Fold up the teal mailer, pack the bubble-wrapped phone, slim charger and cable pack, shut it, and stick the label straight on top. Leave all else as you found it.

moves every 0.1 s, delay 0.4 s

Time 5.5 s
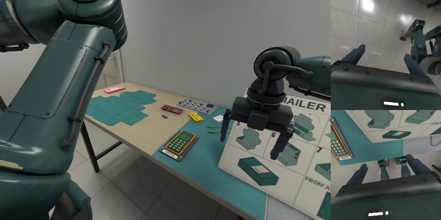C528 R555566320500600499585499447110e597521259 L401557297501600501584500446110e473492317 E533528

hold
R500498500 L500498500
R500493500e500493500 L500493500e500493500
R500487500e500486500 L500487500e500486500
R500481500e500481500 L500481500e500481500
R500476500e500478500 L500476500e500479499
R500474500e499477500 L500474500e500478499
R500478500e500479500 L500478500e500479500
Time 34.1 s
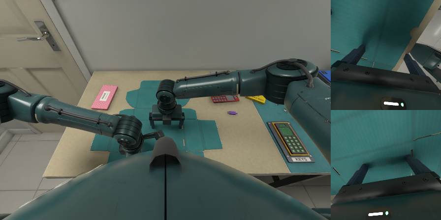C552 R502633329501600499600499502109e570551312 L474632295496600502508502400109e405556301 E500552

L498498510504499487500
L499497510504499482500
L500497510504501481500
L502496510503505486500
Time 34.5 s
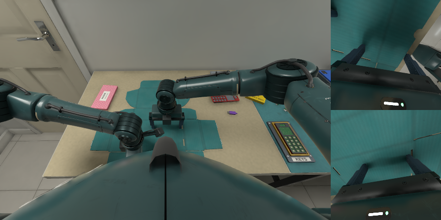C552 R502632329501600500600499502109e570551312 L474632297496600502507502400110e404555301 E500552

L505496510503510493500
L506495509503511497500
L505493508504508499500
L503490508505504500500
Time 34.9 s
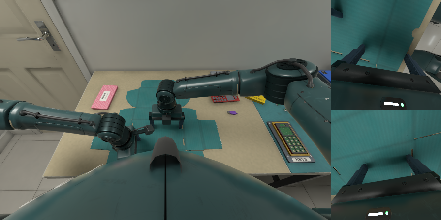C552 R502632329501600500600499501109e570551312 L474632298520598504507503400110e392555291 E500552

L502488509506501500500e499493502
L501487511507499500500e498491502
L501486512506498500495
L500486512503496503500
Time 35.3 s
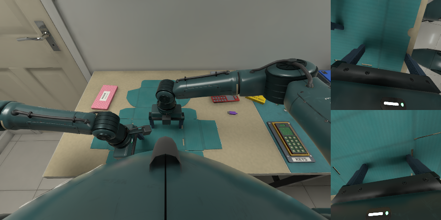C552 R502632329501600500600499501109e570551312 L476630298526597502492505400110e391553291 E500552

L499487513501493506489
L497489512499488507500
L495489514499483507487
L494491515498479508500
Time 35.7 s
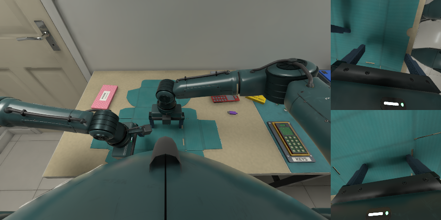C552 R502632330500600501600500501109e570551312 L476625299525596508490511401106e391550291 E500552

L493493518497476508487
L493497517497475505500
L493499516497474501486
L495502514498475499500
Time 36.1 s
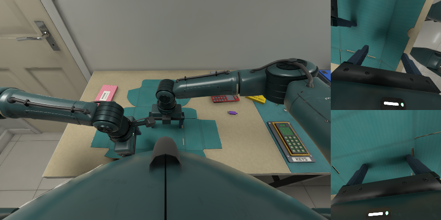C552 R502632330501600501600499501110e570551312 L474621301513599507504507400088e395548295 E500552

L495504513498476500495
L494505514499477500500e499501499
L492508515500479500500
L492510514501485501500
